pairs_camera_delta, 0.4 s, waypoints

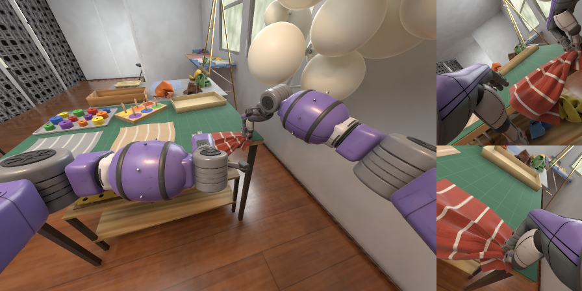R 116 -38 617, -4 80 59, -29 -58 76, 0, tips 12 41 122, 22 49 125, 5 53 125, -13 47 121. L -44 31 505, -12 41 90, 20 90 -38, 96, tips 15 12 123, 21 -106 124, 4 -106 125, -13 -107 122. Base. Head 0 37. Camera 363, 0 -80 -60

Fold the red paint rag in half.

R: position x=+0 y=+0 z=+0 thumb thumb_x=+7 thumb_y=+31 thumb_z=-16 index index_x=-4 index_y=-23 index_z=-12 middle middle_x=+0 middle_y=-10 middle_z=-5 ring ring_x=+0 ring_y=+0 ring_z=+0 | L: position x=-2 y=-4 z=+7 rotation rx=-9.0 ry=-0.1 rz=-3.3 thumb thumb_x=+0 thumb_y=+1 thumb_z=-1 index index_x=+0 index_y=+0 index_z=+1 middle middle_x=+0 middle_y=+0 middle_z=+0 ring ring_x=+0 ring_y=+0 ring_z=+0 | head pan=+0.1 tilt=+0.0
